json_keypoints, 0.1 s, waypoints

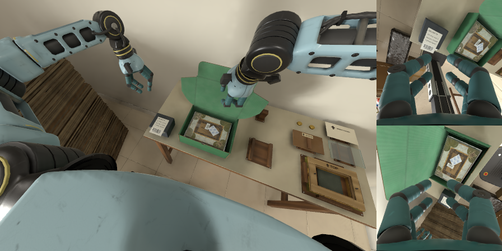R 450 -15 410, 37 12 -92, -88 -28 -39, 25, tips 19 -21 131, 19 21 131, -19 21 131, -19 -21 131. L 457 331 340, -4 -24 -97, 40 -89 20, 25, tips 19 20 131, 19 -21 131, -19 -21 131, -19 20 131. Base. Camera 117 22 728, 48 15 -87, 31 -95 0
{"right": {"points": [405.4, -29.5, 520.8, 469.7, -8.4, 419.1, 430.2, -20.9, 401.5], "thumb": [18.6, -20.5, 130.9], "index": [18.6, 20.7, 130.8], "middle": [-18.6, 20.9, 131.1], "ring": [-18.6, -20.9, 131.1]}, "left": {"points": [461.4, 359.3, 456.9, 465.7, 311.0, 344.8, 447.6, 351.1, 335.8], "thumb": [18.6, 20.4, 130.9], "index": [18.6, -20.8, 130.9], "middle": [-18.6, -20.7, 130.9], "ring": [-18.6, 20.2, 130.8]}, "base": [0.0, 0.0, 0.000]}

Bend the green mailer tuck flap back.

{"right": {"points": [444.9, -40.9, 527.9, 509.9, -22.8, 426.1, 469.0, -33.8, 408.3], "thumb": [18.6, -20.4, 130.8], "index": [18.6, 20.6, 130.8], "middle": [-18.6, 20.8, 131.1], "ring": [-18.6, -21.2, 130.9]}, "left": {"points": [491.4, 347.5, 445.3, 503.4, 290.6, 337.9, 475.1, 324.6, 326.4], "thumb": [18.6, 21.4, 131.1], "index": [18.6, -20.7, 131.0], "middle": [-18.6, -20.7, 131.0], "ring": [-18.6, 20.5, 130.9]}, "base": [0.0, -0.2, 0.000]}
